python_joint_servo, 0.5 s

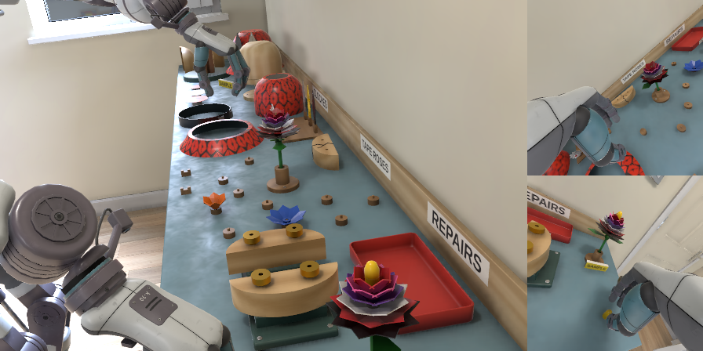R joints 111 86 -127 104 -149 38 -99, 590 -634 52, 6 -3 -100, 90 -44 7, 24, tips 21 36 153, 34 80 155, 9 80 154. L joints 87 68 -83 129 45 -65 62, 599 238 194, 0 0 -100, -99 14 0, 47, tips 21 -24 153, 34 -92 155, 9 -92 155. Torso joints 516. Base. Camera 692 -1054 503, -1 92 -40, 99 -3 -10
right.servo_j([1.935, 1.507, -2.211, 1.808, -2.595, 0.656, -1.720])
right.gripper.move(0.024)
right.move_thumb(0.021, 0.036, 0.153)
right.move_index(0.034, 0.080, 0.155)
right.move_middle(0.009, 0.080, 0.154)
left.servo_j([1.526, 1.188, -1.444, 2.255, 0.780, -1.141, 1.074])
left.gripper.move(0.047)
left.move_thumb(0.021, -0.024, 0.153)
left.move_index(0.034, -0.092, 0.155)
left.move_middle(0.009, -0.092, 0.155)
torso.move(0.516)
base.move(0.000, 0.000, 0.000)

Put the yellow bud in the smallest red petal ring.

right.servo_j([1.889, 1.477, -2.217, 1.788, -2.668, 0.643, -1.636])
right.move_thumb(0.022, 0.036, 0.153)
left.servo_j([1.528, 1.187, -1.444, 2.255, 0.781, -1.144, 1.072])
